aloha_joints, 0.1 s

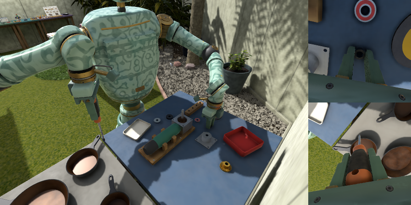R joints 91 65 -69 120 146 -135 -136, 398 -308 271, -1 -3 -100, 88 -47 1, 30. L joints 68 30 -79 81 96 -98 87, 516 171 14, 1 0 -100, -11 99 0, 19. Torso joints 346. Base. Camera 839 -375 585, -67 45 -58, 59 81 -5
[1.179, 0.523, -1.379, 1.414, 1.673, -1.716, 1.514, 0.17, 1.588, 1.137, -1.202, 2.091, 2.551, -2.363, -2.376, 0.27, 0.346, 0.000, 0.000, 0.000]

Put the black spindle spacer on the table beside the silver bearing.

[1.178, 0.520, -1.379, 1.408, 1.670, -1.713, 1.511, 0.30, 1.588, 1.136, -1.202, 2.090, 2.551, -2.363, -2.376, 0.00, 0.346, 0.000, 0.000, 0.000]
